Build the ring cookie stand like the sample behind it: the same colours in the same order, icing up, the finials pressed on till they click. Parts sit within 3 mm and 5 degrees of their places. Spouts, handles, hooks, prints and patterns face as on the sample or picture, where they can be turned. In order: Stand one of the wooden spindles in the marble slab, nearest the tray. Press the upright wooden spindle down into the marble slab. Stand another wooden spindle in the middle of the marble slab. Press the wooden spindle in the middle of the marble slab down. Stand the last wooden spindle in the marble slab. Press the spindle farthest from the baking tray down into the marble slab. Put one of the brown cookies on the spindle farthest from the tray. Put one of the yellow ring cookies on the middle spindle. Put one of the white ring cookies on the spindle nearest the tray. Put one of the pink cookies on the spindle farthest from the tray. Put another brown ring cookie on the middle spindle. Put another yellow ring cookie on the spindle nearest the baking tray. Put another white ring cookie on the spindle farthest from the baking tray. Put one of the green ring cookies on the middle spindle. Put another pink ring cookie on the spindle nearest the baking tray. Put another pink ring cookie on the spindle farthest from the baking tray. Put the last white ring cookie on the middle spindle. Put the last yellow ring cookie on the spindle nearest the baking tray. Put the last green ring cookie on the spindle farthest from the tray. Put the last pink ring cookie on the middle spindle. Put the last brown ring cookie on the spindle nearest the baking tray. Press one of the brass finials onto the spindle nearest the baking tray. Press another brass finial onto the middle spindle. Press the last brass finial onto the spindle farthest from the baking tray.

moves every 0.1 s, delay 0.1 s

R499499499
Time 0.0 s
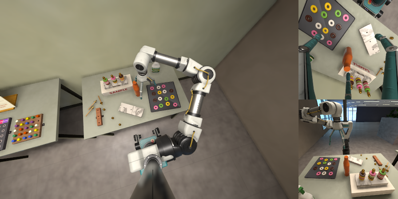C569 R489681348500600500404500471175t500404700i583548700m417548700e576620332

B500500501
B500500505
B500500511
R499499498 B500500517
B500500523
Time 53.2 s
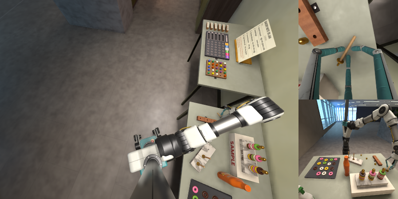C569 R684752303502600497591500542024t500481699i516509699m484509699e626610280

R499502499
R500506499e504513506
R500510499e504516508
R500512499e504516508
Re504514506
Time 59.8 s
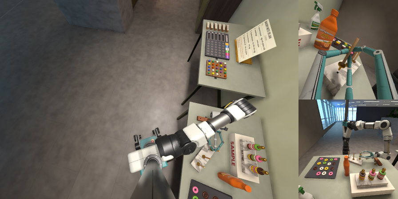C569 R634727229477498403403502522019t500496698i516514700m484514700e631640290

hold
hold
R500503499
R501507500
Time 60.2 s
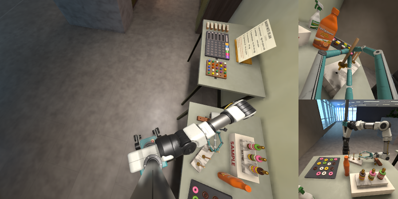C569 R634728228478497403403500522019t500496698i516514700m484514700e632641289

R501507500
hold
R499501499
hold
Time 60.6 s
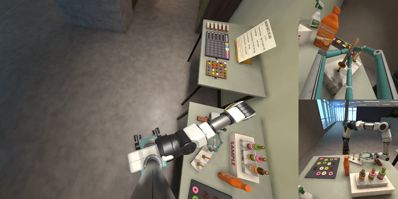C569 R634730228478497403403500522019t500496698i516514700m484514700e633644288

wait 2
R499500498
R499502498
R499504498
R499505498
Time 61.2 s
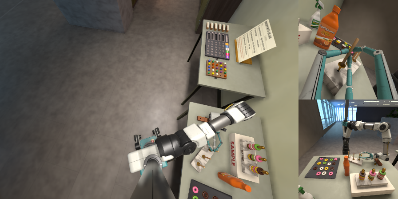C569 R634731228478497403403500522019t500496698i516514700m484514700e633644287

R499506498
R499506498
R499505498
R500504499
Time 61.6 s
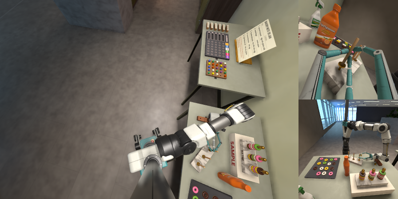C569 R634733228478497403403500522019t500496698i517514700m485514700e634646286

hold
hold
hold
Rt500497502i509505500m488507500
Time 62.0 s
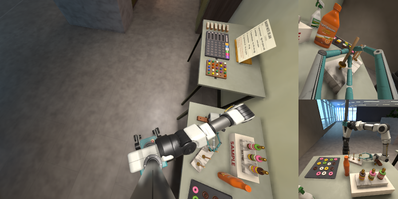C569 R635733228478496403403500522019t500496698i518514701m486514700e635647285

R499500499t500495503i512507500
Rt500494503i512507500m489506499
Rt500499500i506503499m493503499
Rt500502499i500498499m497498500
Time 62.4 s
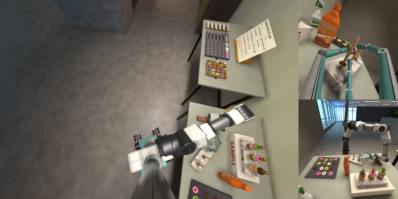C569 R634734228478497403403500522041t500490701i530521701m473521699e634648285

Ri498496499m499496500
Rt500502499
hold
Rm500499500
R499499499
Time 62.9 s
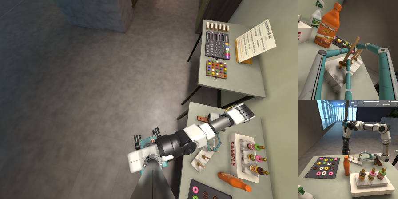C569 R634734228478497403403500522037t500494700i529517699m471517699e634647285

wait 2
R499487499
R499475498
R500465499
R500461498
R500460498
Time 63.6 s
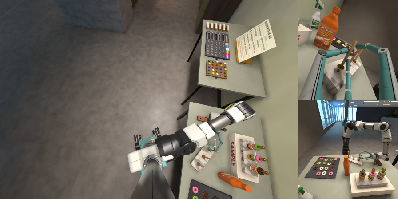C569 R634729228478497403402500522037t500494700i529517699m471517699e632642289

R498462498
R490472497
R483485496
R483497496
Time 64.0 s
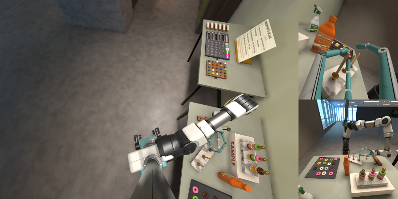C569 R634718228478497403402500522037t500494699i529517699m471517699e627632294

R488504497
R494509498
R497511499
R499513500
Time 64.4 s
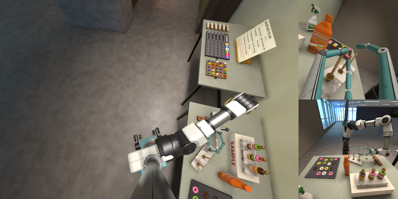C569 R630718227478497403402500522037t500494699i529517699m471517699e627631294

R499514501
R499516501
R500518502
R500519501
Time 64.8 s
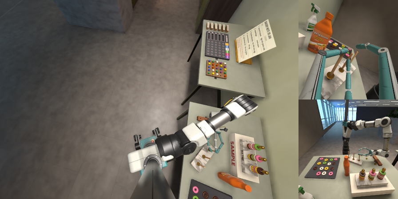C569 R630721227478496403403501522037t500494700i529517699m471517699e629635293

R500518502
R500515501
R500511501t500502499
R500497500t500503499
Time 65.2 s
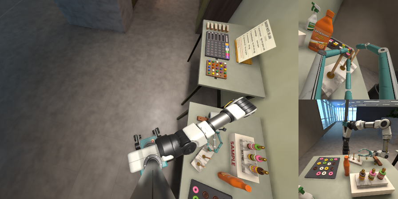C569 R631724228478495403403501522038t500492700i529517699m471517699e632638291

R500485500t500504499
R499483500t500505499
R499484499
Rt500499500
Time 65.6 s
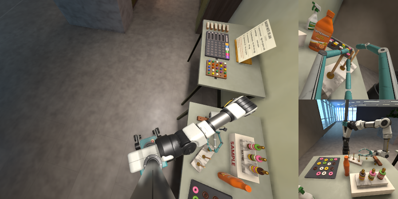C569 R630722228478497403402501522035t500496699i529517699m471517699e629635293

Rt500497501
Rt500497501
hold
R499499499t500499500
R498502497
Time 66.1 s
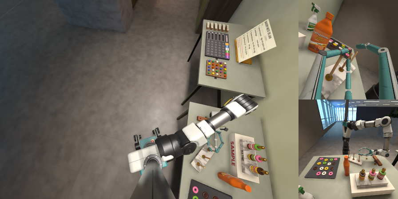C569 R630720228478497403403500522036t500494700i529517699m471517699e628633294

R497506496
R497508495
R498509497
R499509498
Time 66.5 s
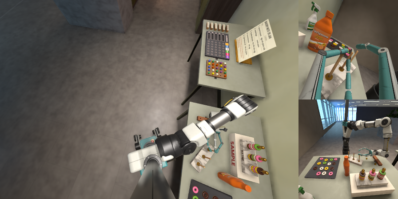C569 R629721227478497403403500522037t500494699i529517699m471517699e628634293

R501509500
R501509501
R501509501
R501508501
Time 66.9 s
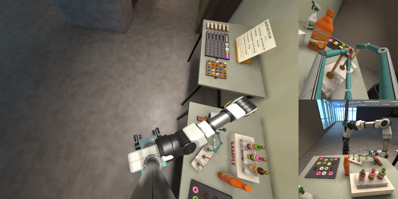C569 R630724227478496403403500522037t500494699i529517699m471517699e630637292

R501506501
R501495501
R500485500
R500483500
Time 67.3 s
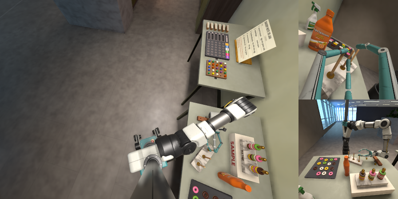C569 R630723228478496403403501522037t500494700i529517699m471517699e631638292

hold
hold
hold
hold
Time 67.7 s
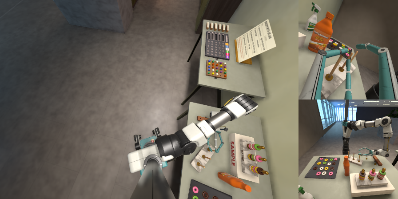C569 R630720228478497403403500522037t500494699i529517699m471517699e628633294

hold
R501493510t500480500i493496500m507496500
R504488520501500500500t500475500i498499500m502499500
R506483531504498501500t500476500i503501500m497501500
R507480535508496502500
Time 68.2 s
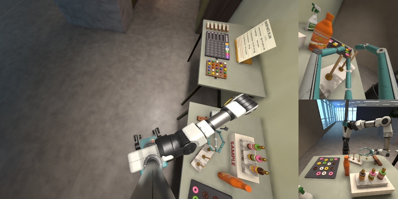C569 R630719230478497403403500522042t500476700i525515699m475515699e627632294

R505479533514493504500i504502500
R504480529519491506500
R503481525522489507500
R503482523524488508500
